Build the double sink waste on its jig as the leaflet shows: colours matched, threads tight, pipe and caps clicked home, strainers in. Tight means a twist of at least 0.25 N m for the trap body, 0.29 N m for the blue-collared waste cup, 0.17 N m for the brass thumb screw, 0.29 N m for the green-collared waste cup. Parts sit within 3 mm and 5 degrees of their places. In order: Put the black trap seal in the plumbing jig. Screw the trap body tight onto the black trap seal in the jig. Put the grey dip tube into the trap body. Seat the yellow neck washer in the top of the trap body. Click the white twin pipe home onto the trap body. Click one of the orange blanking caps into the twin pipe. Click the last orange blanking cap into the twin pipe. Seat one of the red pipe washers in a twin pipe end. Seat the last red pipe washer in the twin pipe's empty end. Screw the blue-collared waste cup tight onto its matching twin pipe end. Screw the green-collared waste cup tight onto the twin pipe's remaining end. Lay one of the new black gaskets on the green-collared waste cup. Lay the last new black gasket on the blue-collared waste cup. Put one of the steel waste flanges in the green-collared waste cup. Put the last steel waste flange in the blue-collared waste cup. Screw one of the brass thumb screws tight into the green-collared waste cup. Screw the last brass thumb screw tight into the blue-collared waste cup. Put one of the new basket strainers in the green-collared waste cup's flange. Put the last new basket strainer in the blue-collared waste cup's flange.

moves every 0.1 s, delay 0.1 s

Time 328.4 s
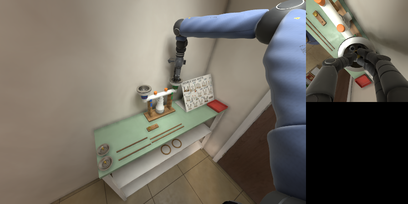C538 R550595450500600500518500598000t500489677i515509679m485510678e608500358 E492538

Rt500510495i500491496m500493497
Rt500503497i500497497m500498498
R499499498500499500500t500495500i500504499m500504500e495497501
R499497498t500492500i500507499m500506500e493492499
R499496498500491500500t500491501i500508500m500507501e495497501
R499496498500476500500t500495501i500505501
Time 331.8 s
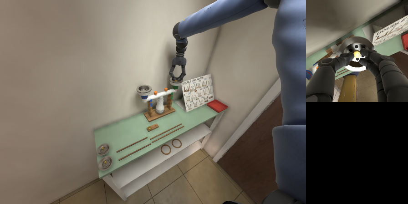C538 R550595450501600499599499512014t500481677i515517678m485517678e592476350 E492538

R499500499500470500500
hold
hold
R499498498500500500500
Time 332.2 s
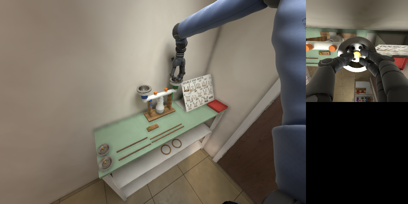C538 R550595450501600499589499546014t500481677i515517678m485517678e592475349 E492538

hold
hold
Rt500504499i500496499m500497500e503509505
R499498499501501500500t500506499i500494499m500495500
Rt500506500i500494500
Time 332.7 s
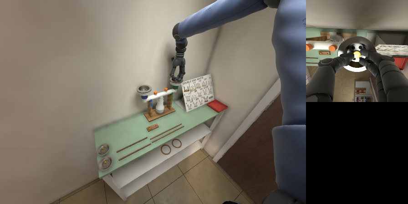C538 R550595450501600500589500546011t500483677i515516678m485516678e594476350 E492538

Rt500504500i500495500m500495500
R499499498500501500500t500504500i500496500m500495500
R499499498500504500500t500505500i500495500m500495500
R499499499500517500500t500501500i500499500m500499500
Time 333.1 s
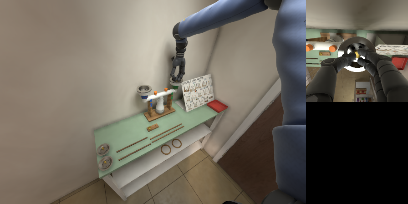C538 R550595450501600500590499544001t500487677i515510678m485511678e594477350 E492538

R500500499500533500500t500504498i500496498m500497498
R500500498499544500500t500507496i500494496m500493496
R499500498499549500500t500511495i500491496m500491496
R499499498500551500500t500511495m500491496
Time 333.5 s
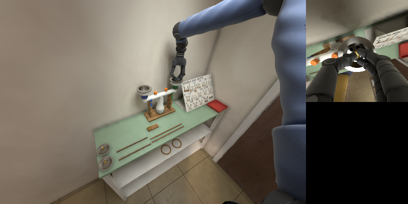C538 R550595450500600499600500494000t500489676i515509678m485511678e598483352 E492538

R499499498500552500500
R499499498500552500500
R499499498500550500500
R499499499500549500500
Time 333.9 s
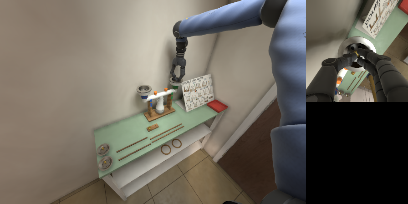C538 R550595450500600500567500426000t500489676i515509678m485511678e603490354 E492538

R499499499499549500500e503515506
R499499499499550501500
R499499499500549500500
R499499499500549500500
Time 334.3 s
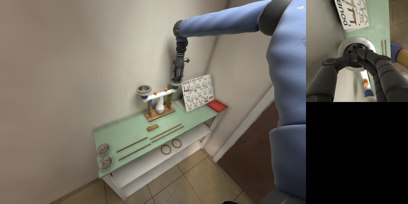C538 R550595450499600499500499400000t500489676i515509678m485511678e606495356 E492538

R499500499500549500500e503514505
R499500499500549501500
R499499499500549501500
R499499499500548500500e501511505
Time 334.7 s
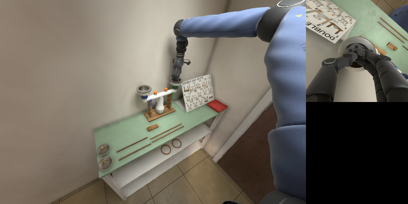C538 R550595450499600500433499426000t500489676i515509678m485511678e609500358 E492538

R499499499500548500500e499505503
R499499499500547500500e499504502
R499499499500547500500e498504502
R499499499500547500500e498503502
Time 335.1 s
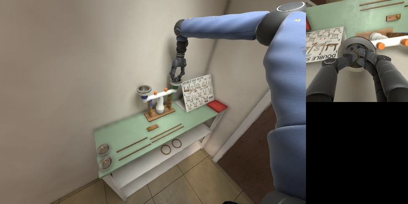C538 R550595450499600500401499488000t500489676i515509678m485511678e609501358 E492538

R499499499500547500500e498503502
R499500499500547500500e498503502
R500499499500547500500e498502501
R500499499500547500500e497502502
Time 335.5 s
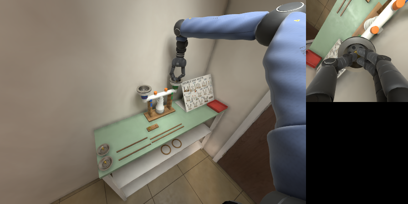C538 R550595450500600500417500556000t500489676i515509678m485511678e609501358 E492538

R500499499500547500500e497502502
R500499499500547500500e497502502
R500499499500548500500e497502502
R500499499500548500500e496501502
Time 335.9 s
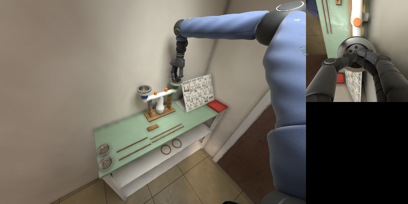C538 R550595450500600500473500596000t500489676i515509678m485511678e608501358 E492538

R499499498500539500500
R499499498500520499500
hold
hold
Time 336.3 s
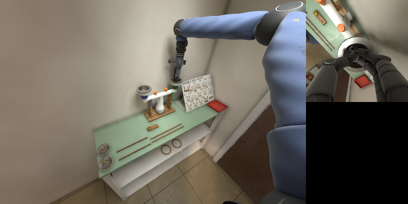C538 R550595450501600500518500598000t500489676i515509678m485511678e608501358 E492538

Re497497500
R500499498t500507496i500495497m500494497e495494499
R500498498500499500500t500499499i500502499m500500499e494492499
R500497498500496500500t500493500i500507500m500505500e495495500
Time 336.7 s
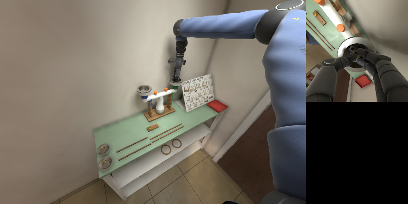C538 R550595450501600500518500598000t500489676i515509678m485511678e607498357 E492538

R500496498500482500500t500492501i500508500m500506500e497499501
R499496498501466500500i500507501m500506501
R499497499501456499500i500503501
R499498499500452499500m500501500e492493499
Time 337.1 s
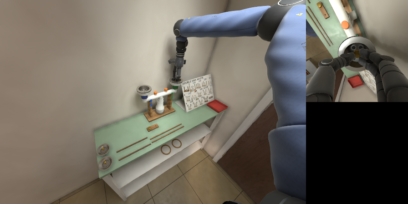C538 R550595450500600501484499599012t500482676i515517678m485516678e607496356 E492538

R498499498500451500500
R498499498500451500500e493491498
R499498499501451500500
R499497499501451500500
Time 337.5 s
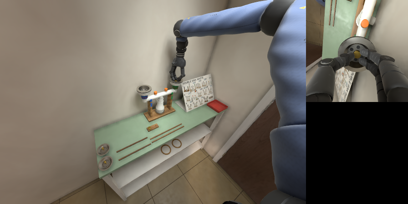C538 R550595450500600501421499562013t500481677i515517678m485517678e605491354 E492538

R500498498500451499500e490490498
R499498498500450499500
R498498499500449500500e488489498
R499498499500449500500
